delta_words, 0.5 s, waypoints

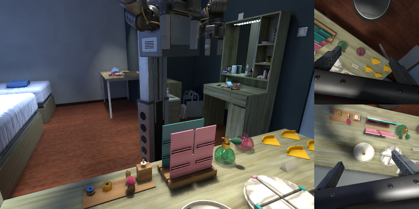R 63 -20 485, 0 100 0, 71 0 71, 110. L 281 5 899, 0 100 0, 70 0 71, 110. Base. Camera 462, 0 29 96, 100 1 0

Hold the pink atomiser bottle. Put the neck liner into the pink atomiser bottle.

R left 67 down 93 near 6 tipnear 6 cw 7 tipright 7 close 56 L right 24 down 63 near 18 tipnear 8 ccw 27 tipleft 18 B500500500
